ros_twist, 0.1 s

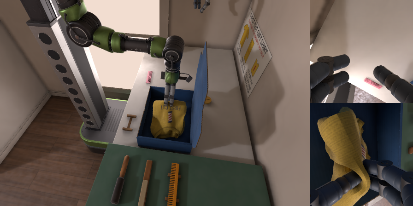R 518 -313 140, 0 -55 -83, 0 -83 55, 0, tips 0 -7 141, 12 8 144, -12 10 145. L 614 224 332, -14 -2 -99, 50 -87 -5, 30, tips 0 24 146, 12 -23 147, -12 -22 146. Base. Camera 551 -815 730, -12 64 -76, 99 17 -2

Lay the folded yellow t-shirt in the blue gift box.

right_twist: {linear: {x: -0.001, y: 0.008, z: -0.027}, angular: {x: -0.09, y: -0.01, z: 0.00}}
right_gripper: {position: 0.000}
right_thumb: {thumb_x: 0.000, thumb_y: 0.000, thumb_z: 0.000}
right_index: {index_x: 0.000, index_y: 0.000, index_z: 0.000}
right_middle: {middle_x: 0.000, middle_y: 0.000, middle_z: 0.000}
left_twist: {linear: {x: 0.000, y: 0.000, z: 0.000}, angular: {x: 0.00, y: 0.00, z: 0.00}}
left_gripper: {position: 0.030}
left_thumb: {thumb_x: 0.000, thumb_y: 0.000, thumb_z: 0.000}
left_index: {index_x: 0.000, index_y: 0.000, index_z: 0.000}
left_middle: {middle_x: 0.000, middle_y: 0.000, middle_z: 0.000}
cmd_vel: {linear: {x: 0.000, y: 0.000}, angular: {z: 0.00}}
